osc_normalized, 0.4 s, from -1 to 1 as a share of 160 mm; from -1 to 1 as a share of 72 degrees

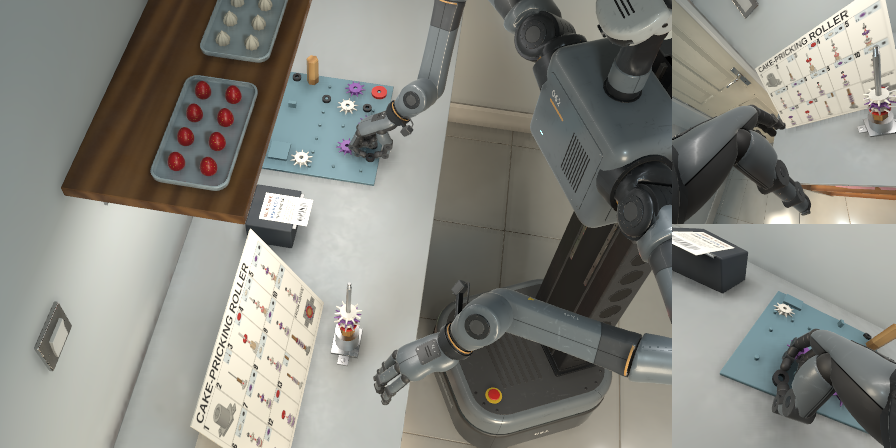R 383 -384 810, 7 22 -97, 84 -53 -6, 8, tips 18 29 107, 25 62 109, 6 44 71, -13 40 63. L 530 301 1049, 1 0 -100, -100 0 -1, 96, tips 17 13 122, 29 -106 123, 6 -107 125, -18 -107 121. Base. Camera 841 835 2437, -16 -53 -83, -96 28 1

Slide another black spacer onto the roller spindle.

[0.003, 0.006, 0.160, 0.000, 0.000, 0.000, 0.89, -0.006, -0.013, 0.006, 0.000, 0.013, 0.007, 0.000, 0.000, -0.006, 0.000, 0.007, -0.012, 0.000, 0.000, 0.000, 0.000, 0.000, 0.000, -1.00, 0.000, 0.000, 0.000, 0.000, 0.000, 0.000, 0.000, 0.000, 0.000, 0.000, 0.000, 0.000, 0.000, 0.000, 0.000]
